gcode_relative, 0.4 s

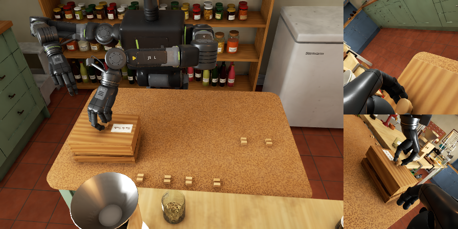R 400 -283 993, 17 12 -98, 81 55 21, 63, tips 15 8 125, 24 85 126, 7 86 126, -10 40 66, -22 39 60. L 580 -98 986, 0 1 -100, -92 39 0, 21, tips 15 -28 124, 24 -64 125, 6 -63 126, -10 -43 56, -22 -42 51. Base. Camera 1209 225 1590, -75 -10 -66, -11 99 -3

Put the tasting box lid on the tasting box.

T2 G91 G1 X-0.1 Y-0.7 Z-2.2 A0.4 B-0.3 C1.5 S5.8
